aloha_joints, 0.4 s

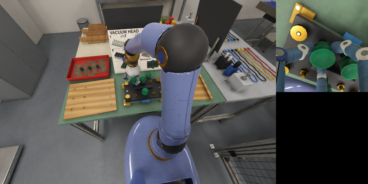R joints -13 15 2 112 -1 52 106, 450 104 84, 1 0 -100, -1 -100 0, 32, tips 0 -23 146, 21 13 146, -21 12 146. Torso joints 445. Base. Head -9 57. Camera 8 141 635, 53 -8 -84, -15 -99 0
[-0.230, 0.259, 0.035, 1.958, -0.011, 0.914, 1.848, 0.23, 0.000, -0.023, 0.146, 0.021, 0.013, 0.146, -0.021, 0.012, 0.146, 0.445, 0.000, 0.000, 0.000, -0.150, 1.001]

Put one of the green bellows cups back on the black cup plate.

[-0.232, 0.282, 0.034, 1.969, -0.012, 0.883, 1.849, 0.12, 0.000, 0.006, 0.129, -0.014, -0.008, 0.119, 0.016, -0.009, 0.118, 0.444, 0.000, 0.000, 0.000, -0.149, 0.999]
